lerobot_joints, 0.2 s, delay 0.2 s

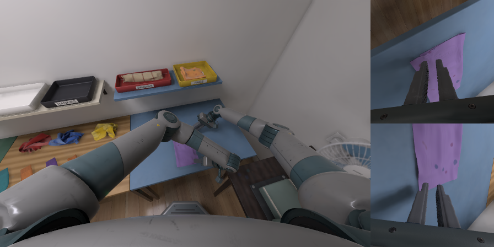R joints 53 23 -76 56 108 -57 -166, 660 -50 48, -8 68 -73, 4 73 68, 16. L joints 64 -18 -123 82 60 -102 -63, 426 -77 53, 34 51 -79, -15 86 49, 16. Torso joints 868. Base. Head 0 52. Camera 132 -2 807, 62 0 -79, 0 -100 0
{"right_j1.pos": 53.4, "right_j2.pos": 22.8, "right_j3.pos": -76.3, "right_j4.pos": 56.5, "right_j5.pos": 108.1, "right_j6.pos": -56.9, "right_j7.pos": -166.3, "right_grip.pos": 12, "left_j1.pos": 64.4, "left_j2.pos": -18.1, "left_j3.pos": -122.7, "left_j4.pos": 82.2, "left_j5.pos": 59.8, "left_j6.pos": -101.9, "left_j7.pos": -63.0, "left_grip.pos": 12, "t1.pos": 868.4, "forward.pos": 0.0, "left.pos": 0.0, "turn_left.pos": 0.0, "pan.pos": -0.1, "tilt.pos": 51.7}

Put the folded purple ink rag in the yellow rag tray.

{"right_j1.pos": 55.7, "right_j2.pos": 24.8, "right_j3.pos": -78.9, "right_j4.pos": 62.0, "right_j5.pos": 104.7, "right_j6.pos": -56.0, "right_j7.pos": -156.9, "right_grip.pos": 18, "left_j1.pos": 67.1, "left_j2.pos": -12.4, "left_j3.pos": -117.1, "left_j4.pos": 88.9, "left_j5.pos": 60.8, "left_j6.pos": -99.5, "left_j7.pos": -59.2, "left_grip.pos": 18, "t1.pos": 868.4, "forward.pos": 0.1, "left.pos": 0.0, "turn_left.pos": 0.0, "pan.pos": -0.1, "tilt.pos": 51.6}
